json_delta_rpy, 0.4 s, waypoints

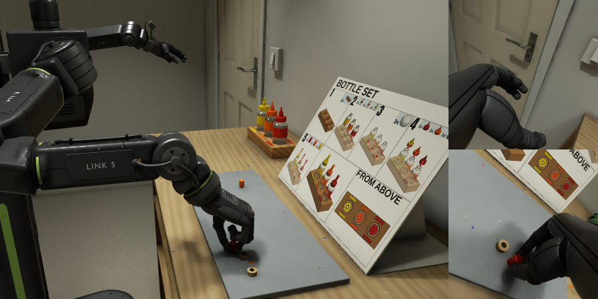R 276 -578 26, 0 0 -100, 93 -38 0, 2, tips 13 28 105, 14 49 106, 6 37 62, -8 34 55, -18 33 50. L 519 330 252, 55 -56 -61, -72 -70 0, 57, tips 12 -5 104, 20 -74 105, 5 -74 105, -8 -34 55, -18 -33 50. Base. Camera 3 -1088 406, 42 85 -33, 89 -45 0

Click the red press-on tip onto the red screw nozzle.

{"right": {"position": {"x": 10.6, "y": 10.3, "z": 30.8}, "rotation": {"roll": 0.0, "pitch": 0.1, "yaw": 1.0}, "grip": 0.00, "thumb": {"thumb_x": 0.1, "thumb_y": 7.4, "thumb_z": -2.2}, "index": {"index_x": 0.1, "index_y": -6.3, "index_z": -1.6}, "middle": {"middle_x": 0.0, "middle_y": 0.1, "middle_z": -4.3}, "ring": {"ring_x": 0.0, "ring_y": 0.0, "ring_z": -3.0}, "little": {"little_x": 1.0, "little_y": 0.0, "little_z": -2.0}}, "left": {"position": {"x": 0.0, "y": -0.1, "z": 0.0}, "thumb": {"thumb_x": 0.0, "thumb_y": -0.1, "thumb_z": 0.0}, "index": {"index_x": 0.0, "index_y": 0.2, "index_z": 0.0}, "little": {"little_x": 0.2, "little_y": 0.0, "little_z": 0.1}}, "base": {"forward": 0.0, "left": -0.1, "turn_left": 0.0}}
